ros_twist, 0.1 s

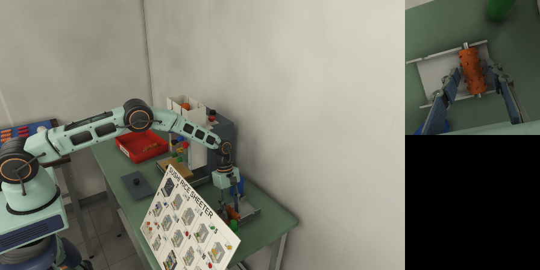R 672 -210 45, 0 -29 -96, -100 0 0, 53. Base. Camera 133 -830 841, 48 74 -48, 84 -54 0

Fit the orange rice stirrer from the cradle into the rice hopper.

twist: {linear: {x: 0.003, y: 0.000, z: -0.008}, angular: {x: 0.00, y: 0.00, z: 0.00}}
gripper: {position: 0.053}
cmd_vel: {linear: {x: 0.000, y: 0.000}, angular: {z: 0.00}}
